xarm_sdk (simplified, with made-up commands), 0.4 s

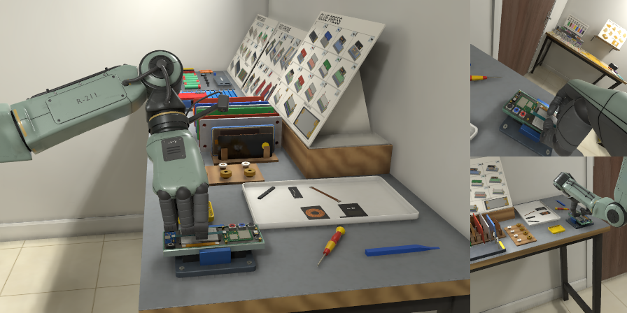R 503 -180 44, 12 -3 -99, -38 -92 -1, 0, tips 22 42 128, 25 71 131, 8 52 90, -13 48 80. Base. Camera 201 -787 425, 49 80 -35, 85 -52 0
arm.set_servo_cartesian([502.7, -180.4, 43.9, -179.2, -6.9, -22.7])
arm.set_gripper_position(2)
arm.move_thumb(22.3, 42.2, 128.5)
arm.move_index(24.6, 71.0, 130.5)
arm.move_middle(7.6, 52.2, 89.8)
arm.move_ring(-13.4, 48.4, 79.5)
base.move(0.0, 0.0, 0.0)

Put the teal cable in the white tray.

arm.set_servo_cartesian([502.7, -180.6, 33.4, -179.2, -6.8, -22.7])
arm.set_gripper_position(5)
arm.move_thumb(22.4, 41.9, 128.6)
arm.move_index(24.6, 71.2, 130.6)
arm.move_middle(7.6, 52.2, 90.1)
arm.move_ring(-13.4, 48.4, 79.6)
base.move(0.1, 0.0, 0.0)
